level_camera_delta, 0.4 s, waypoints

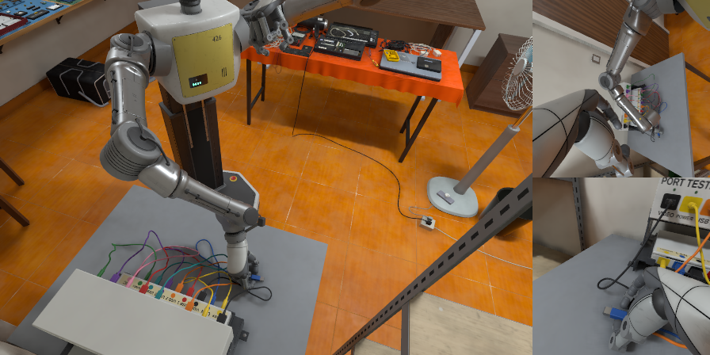R 4 917 367, 43 90 -7, -23 4 -97, 11, tips 16 31 122, 18 70 124, 7 47 80, -11 43 72. L 38 357 723, 31 86 -40, 87 -8 50, 16, tips 16 -28 122, 18 -74 124, 7 -47 80, -11 -44 71. Base. Camera 923, 3 76 65, 100 -4 0

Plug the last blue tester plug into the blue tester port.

R494501501500500500500t500500500i500500500m501500500r500500500 L500500500500500500499t500500500i500500500m500500500r500500500
